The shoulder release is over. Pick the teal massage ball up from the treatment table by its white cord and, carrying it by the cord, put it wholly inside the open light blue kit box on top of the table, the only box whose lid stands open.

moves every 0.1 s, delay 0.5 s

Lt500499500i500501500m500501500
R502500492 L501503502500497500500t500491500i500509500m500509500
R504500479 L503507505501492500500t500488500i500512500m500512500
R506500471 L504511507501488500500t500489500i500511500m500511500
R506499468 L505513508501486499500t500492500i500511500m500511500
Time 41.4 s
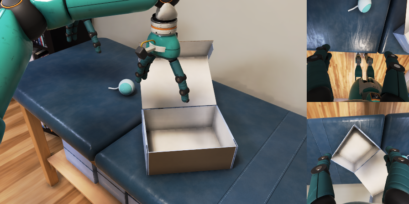C536 R509592399500600500425500566126t500425646i512574647m488574647e436547389 L444594467499600500575501433126t500575645i512426647m488426647e371547462

R507499468 L505515509501483499500t500493500i500511500m500511500
R507500468 L505515509502482499500t500494500i500511500m500511500
R507500468 L506515509502482498500t500494500i500511500m500511500
R506500467e509490494 L506515509501482498500t500494500i500511500m500511500
R506500467 L506514509501481499500t500493500i500511500m500511500
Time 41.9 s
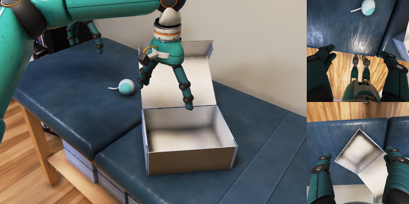C536 R511592389500600501425499566126t500425646i512574647m488574647e437546389 L446597470499600501583501444107t500563646i512439647m488439647e371548462

R506500468 L505514509502481499500t500492500i500511500m500511500
R507500468 L505514509502481498500t500491500i500512500m500512500
R507500468 L505513508501482498500t500491500i500512500m500512500
R507499468 L505513508501482498500t500491500i500512500m500512500
R507499468 L505514508501482498500t500491500i500513500m500513500
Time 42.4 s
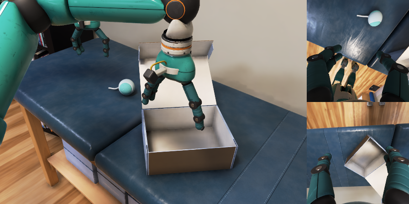C536 R514592371500600501425499566126t500425646i512574647m488574647e441542386 L449605475501600503597500475081t500553646i512455647m488455647e373551462

R506500470e513491491 L505513509501482498500t500489500i500506500m500506500
R505500473e512491490 L505513508501481498500t500488500i500506500m500506500
R505500476 L505513508501481497500t500487500
R504500479 L505514508501482497500t500497499i500502499m500502499e505503499
R503499484 L506513509501482497500t500490497i500509498m500509498
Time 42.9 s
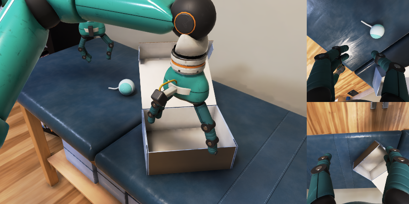C536 R518592353500600501425499566126t500425646i512574647m488574647e448538383 L452613480502600507599497511051t500541646i512472647m488472647e376554462

R503500488 L505513508501482498500t500495500i500501500m500501500
R502501493 L504515508501482498500t500491498i500505499m500505499
R501500497 L505514509501481497500t500485495i500510496m500510496
L505515509501481497500t500500501i500497500m500497500
L505515509501482497500
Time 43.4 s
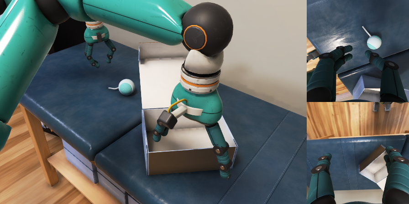C536 R521592341500600501425499566126t500425646i512574647m488574647e456533377 L454620484504599509591493542030t500526646i512479647m488479647e379557462

L506514509501483496500t500508503
L505515508501483496500
L504514507500484497500i500499501m500499501
L504512506500487498500
L503511506501489498500
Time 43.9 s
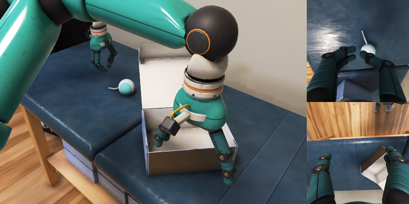C536 R521592337500600501425499566126t500425646i512574647m488574647e458533376 L457628489504599513567487573012t500515644i512486645m488486645e382562461

L502510504501491498500
L502508504500494499500
L502507504
L502505502
hold
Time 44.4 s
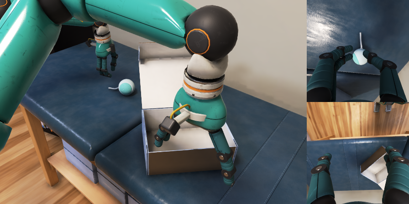C536 R521592337500600501425499566126t500425646i512574647m488574647e458533376 L460636493506599515543484589024t500521645i512480647m488480647e386566460

hold
L500502501
L501510503
L502519505
L503525506500500499500
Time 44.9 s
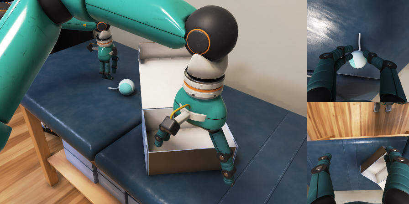C536 R521592337500600501425499566126t500425646i512574647m488574647e458533376 L461639495506599516536483592024t500521645i512480647m488480647e388570460

L503527506500501498500
L503525506500501498500
L503522505
R500500500 L502518504
L502515502
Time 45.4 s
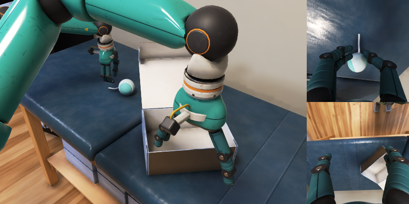C536 R521592337500600501425499566126t500425646i512574647m488574647e458533376 L461644496506599516536483592024t500521645i512480647m488480647e389573459

L501511502
L501507501
L500505501
hold
L500505501i500498501
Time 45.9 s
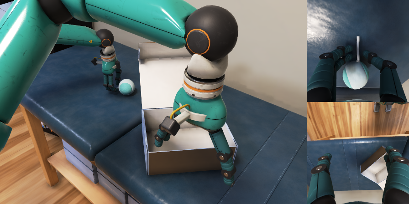C536 R521592337500600501425499566126t500425646i512574647m488574647e458533376 L463657499508598515536483592024t500521645i512480647m488480647e393582457

Lm500499500
Lt500496500i500503501m500504500
L499504501t500495500
Li500504500m500504500
L500503501t500495500i500504500m500504500
Lt500495500m500504500
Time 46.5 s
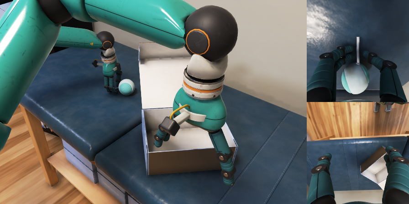C536 R521592337500600501425499566126t500425646i512574647m488574647e458533376 L463659499508598515536483592023t500521645i512481646m488481646e394585456

Li500503501m500504501
Lt500495500i500503501m500503501
Lt500495500i500503501m500504501
L499502501i500504501m500505500
Lt500495500i500504500m500505500
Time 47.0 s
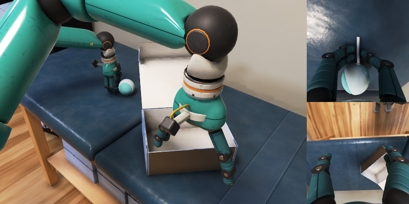C536 R521592337500600501425499566126t500425646i512574647m488574647e458533376 L463659499508598516536483592011t500515645i512487646m488486646e394585456

L499501501t500494500i500505500m500506500
L499497501t500498499i500505500m500506499
L500492500i500506500m500502499
L501485499i500507499
L501480498t500489496i500506497m500508497
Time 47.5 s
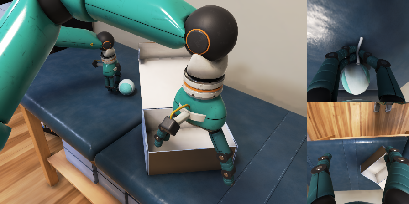C536 R521592337500600501425499566126t500425646i512574647m488574647e458533376 L463659499508598516536482592002t500510646i512491647m488491647e394585456

L501475497t500477489i500514492m500517492
L501472495t500467480i500522486m500526486
L503468493t500467478i500524485m500527485
L503467492499500500500
L503470492
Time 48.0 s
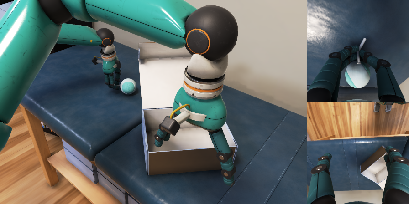C536 R521592337500600501425499566126t500425646i512574647m488574647e458533376 L463654499508598516536482592001t500511647i512495648m488491648e393582456

L503477493
L502487495
hold
hold
hold
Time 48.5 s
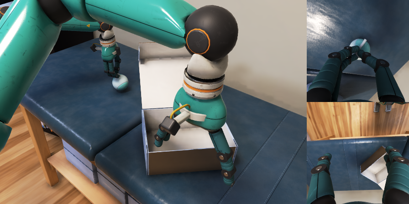C536 R521592337500600501425499566126t500425646i512574647m488574647e458533376 L465638496508598515536483592000t500507646i512496646m488494647e391572458

hold
hold
hold
L500493489501502499500
L500486477501505498500
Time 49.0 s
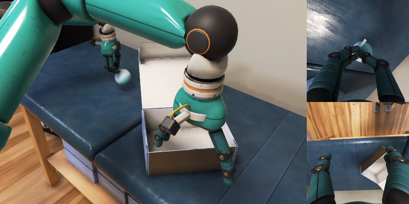C536 R521592337500600501425499566126t500425646i512574647m488574647e458533376 L465633494508599515536483592000t500507646i512496646m488494647e391569457

L499480469502507497500
L499479463502508497500e482473504
L499476458503509497500
L500474454503510497500
L501474452503511496500
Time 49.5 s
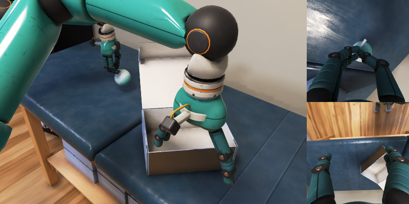C536 R521592337500600501425499566126t500425646i512574647m488574647e458533376 L465633492509598515537482591000t500507646i512496646m488494647e390567458

L503474452504511496500
L506475453504512496500
L511477453504512497500
L519482455505512497500
L528486458505512496500
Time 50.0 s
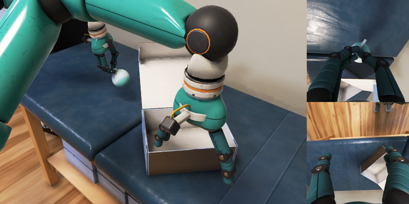C536 R521592337500600501425499566126t500425646i512574647m488574647e458533376 L465619469518596519551474582000t500507646i512496646m488494647e380553460

L535492462506512496500e530495476
L540499467506511497500e533501474
L543506471506511497500e536507472
L544512474507511496500e534513473
L544516475507511496500e533517472
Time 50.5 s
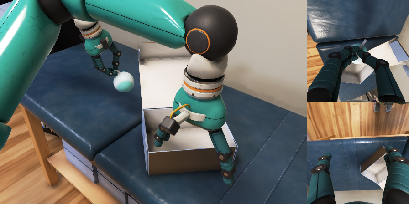C536 R521592337500600501425499566126t500425646i512574647m488574647e458533376 L472607443530593523566463565000t500507646i512496646m488494647e382544454

L542520476507510496500
L541523476507509496500
L540528477507509496500
L538529479507509497500
L534531481506508497500
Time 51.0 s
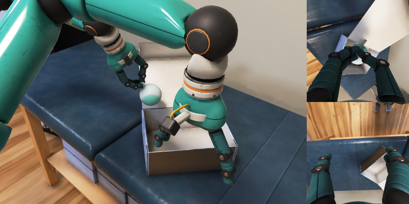C536 R521592337500600501425500566126t500425646i512574647m488574647e458533376 L495609426540588526576452545000t500507646i512496646m488494647e400546440

L529530484504505497500
L524530488502502498500
L518529492501501499500
L513527495
L508523499
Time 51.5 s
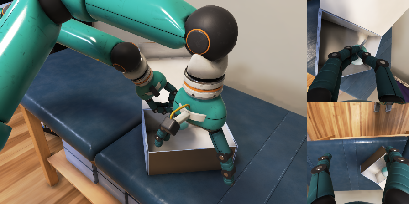C536 R521592337500600501425500566126t500425646i512574647m488574647e458533376 L517623413549582529579444525000t500507646i512496646m488494647e417560422

L504520502
L500515509
L497510514
L496506518
L495505518
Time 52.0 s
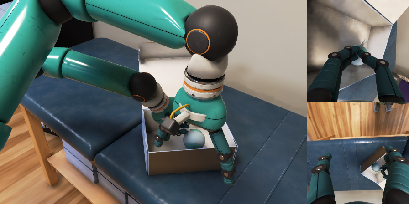C536 R521592337500600501425499566126t500425646i512574647m488574647e458533376 L527639408552581529579442520000t500507646i512496646m488494647e424579404

L496505518
L496504517
L496503515
L496502514
L497502510
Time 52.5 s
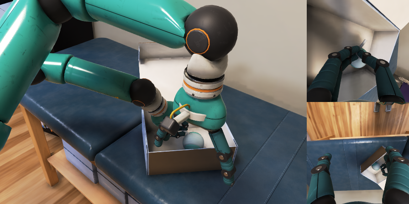C536 R521592337500600501425499566126t500425646i512574647m488574647e458533376 L527645414552580529579442520000t500507646i512496646m488495647e423584405

L498502508
L499501504
hold
hold
L500499500t500472482i500519489m500521488
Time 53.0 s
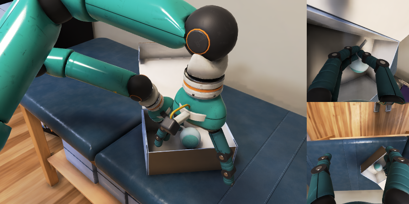C536 R521592337500600501425499566126t500425646i512574647m488574647e458533376 L525647423552580529579442520000t500507646i512496646m488495647e422583413

Lt500490492i500503496m500505495
L499499500t500511499i500485500m500486499
Lt500519500i500479501m500480500
L500499500t500522501i500477501m500478501
L500499500t500514501i500485501m500487501
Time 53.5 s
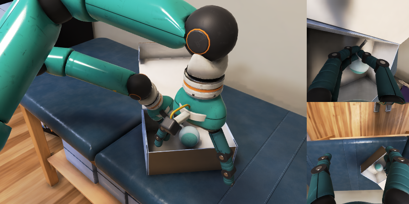C536 R521592337500600501425499566126t500425646i512574647m488574647e458533376 L524647424552580529579442520000t500507646i512496646m488495647e421583415

L498494498t500504500i500495500m500496500
L495487497
L493480496m500501500
L492473495
L491467495
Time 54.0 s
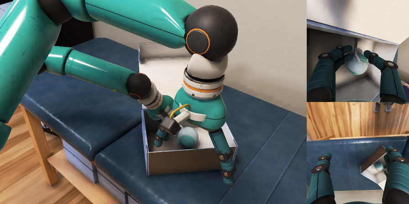C536 R521592337500600501425499566126t500425646i512574647m488574647e458533376 L524647424552580529579442520033t500526645i512476646m488475646e421582416

L491462495
L491461495
L492463495
L493466496
L494471496
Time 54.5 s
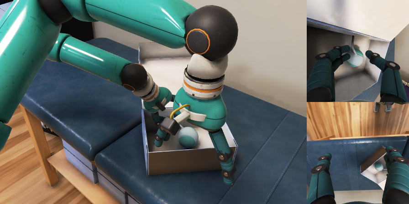C536 R521592337500600501425499566126t500425646i512574647m488574647e458533376 L521636422552580529579441520036t500527645i512473646m488474646e419574421

L495476498
L497481498
L498489499
hold
hold
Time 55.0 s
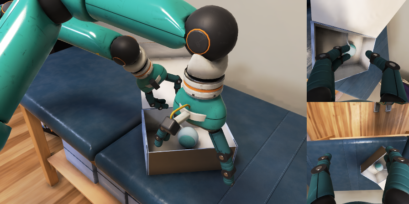C536 R521592337500600501425499566126t500425646i512574647m488574647e458533376 L517618420552580529579441520036t500527645i512474646m488474646e415559425

hold
hold
hold
hold
hold
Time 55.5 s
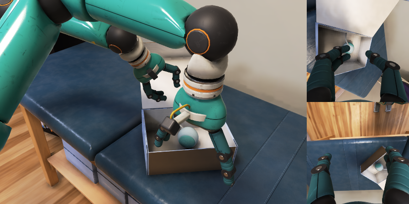C536 R521592337500600501425499566126t500425646i512574647m488574647e458533376 L515610419552580529579442520036t500527645i512474646m488474646e414554425

hold
hold
hold
hold
hold
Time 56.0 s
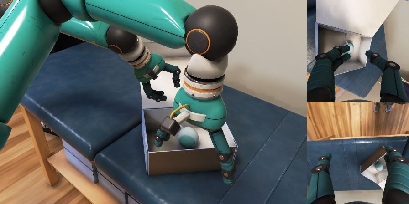C536 R521592337500600501425499566126t500425646i512574647m488574647e458533376 L515610419552580529579442520036t500527645i512474646m488474646e414554425

hold
hold
hold
hold
hold
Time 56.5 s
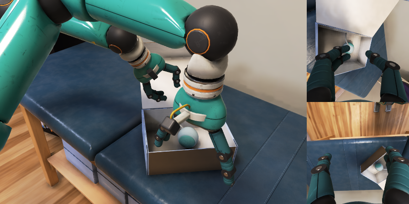C536 R521592337500600501425499566126t500425646i512574647m488574647e458533376 L515610419552580529579442520036t500527645i512474646m488474646e414554425

done
